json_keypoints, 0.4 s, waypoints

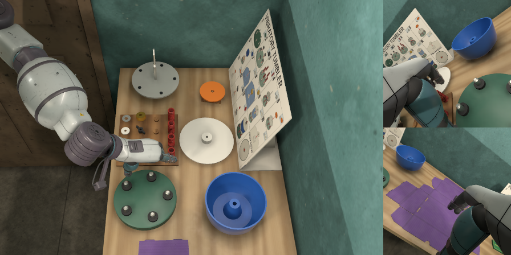R 563 -149 207, 0 -1 -100, 100 0 0, 119, tips 21 -14 152, 30 130 154, 6 130 154. L 717 285 84, 11 18 -98, -97 -19 -15, 80, tips 22 10 153, 21 -128 153, 9 -54 93. Base. Camera 756 -258 1098, 7 55 -83, 100 -8 3
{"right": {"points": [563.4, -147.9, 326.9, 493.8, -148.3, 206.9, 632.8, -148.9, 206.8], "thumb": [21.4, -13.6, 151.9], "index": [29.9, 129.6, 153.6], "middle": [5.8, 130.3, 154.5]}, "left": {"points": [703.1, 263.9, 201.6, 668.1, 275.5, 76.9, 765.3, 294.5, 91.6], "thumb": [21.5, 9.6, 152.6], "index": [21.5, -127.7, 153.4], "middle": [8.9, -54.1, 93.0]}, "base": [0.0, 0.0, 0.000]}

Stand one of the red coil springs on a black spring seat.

{"right": {"points": [563.3, -148.5, 327.1, 493.6, -148.5, 207.2, 632.6, -148.7, 207.0], "thumb": [21.2, -13.5, 151.9], "index": [30.0, 129.5, 153.6], "middle": [5.7, 130.2, 154.5]}, "left": {"points": [705.4, 285.4, 212.2, 682.1, 300.9, 89.6, 757.0, 298.3, 98.2], "thumb": [21.7, -9.1, 153.5], "index": [21.5, -110.7, 154.8], "middle": [8.9, -54.2, 91.4]}, "base": [0.2, -0.3, 0.000]}
